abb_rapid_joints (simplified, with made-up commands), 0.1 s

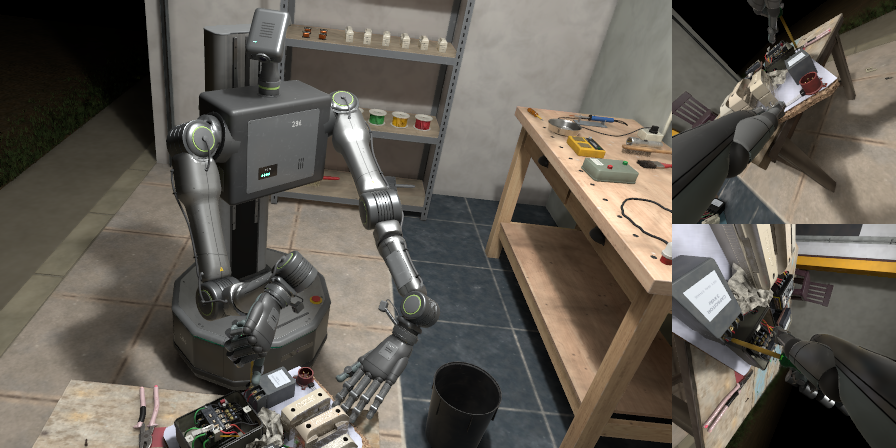R joints 30 10 109 -56 -111 -28, 573 -469 159, -42 -75 -50, 89 -44 -10, 0, tips 78 113 95, 26 52 82, 6 53 72, -15 53 64, -35 51 54. L joints 73 -10 11 48 -61 -75, 750 -156 -3, 2 -7 -100, -10 99 -7, 35, tips 66 -123 88, 32 -170 115, 5 -182 122, -21 -172 116, -48 -146 102. Torso joints 412. Camera 1314 -893 1015, -61 60 -51, 65 75 10
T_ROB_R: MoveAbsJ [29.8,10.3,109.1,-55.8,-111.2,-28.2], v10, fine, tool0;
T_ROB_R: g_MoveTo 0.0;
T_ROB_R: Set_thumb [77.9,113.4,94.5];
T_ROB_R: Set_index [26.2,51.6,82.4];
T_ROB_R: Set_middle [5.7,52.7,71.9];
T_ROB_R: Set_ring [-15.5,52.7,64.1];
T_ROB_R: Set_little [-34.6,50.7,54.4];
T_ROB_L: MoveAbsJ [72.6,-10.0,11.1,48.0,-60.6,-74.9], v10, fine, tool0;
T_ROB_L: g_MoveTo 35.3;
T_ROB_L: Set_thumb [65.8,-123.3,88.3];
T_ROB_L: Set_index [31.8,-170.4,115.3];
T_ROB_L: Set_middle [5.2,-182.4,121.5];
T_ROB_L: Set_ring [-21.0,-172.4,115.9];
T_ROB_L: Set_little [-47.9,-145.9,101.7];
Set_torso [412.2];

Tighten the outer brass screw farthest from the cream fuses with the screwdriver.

T_ROB_R: MoveAbsJ [30.1,10.2,108.3,-56.5,-111.7,-27.9], v40, fine, tool0;
T_ROB_R: Set_thumb [76.3,114.1,95.4];
T_ROB_R: Set_index [27.1,51.5,78.1];
T_ROB_R: Set_middle [6.0,54.6,68.3];
T_ROB_R: Set_ring [-15.2,53.8,61.5];
T_ROB_R: Set_little [-34.9,51.8,54.4];
T_ROB_L: MoveAbsJ [73.3,-10.4,9.7,45.8,-60.7,-73.3], v100, fine, tool0;
T_ROB_L: g_MoveTo 20.6;
T_ROB_L: Set_thumb [65.8,-123.2,88.4];
T_ROB_L: Set_index [31.7,-170.4,115.2];
T_ROB_L: Set_middle [4.4,-171.4,132.9];
T_ROB_L: Set_ring [-21.1,-172.5,115.7];
T_ROB_L: Set_little [-47.7,-145.4,102.2];
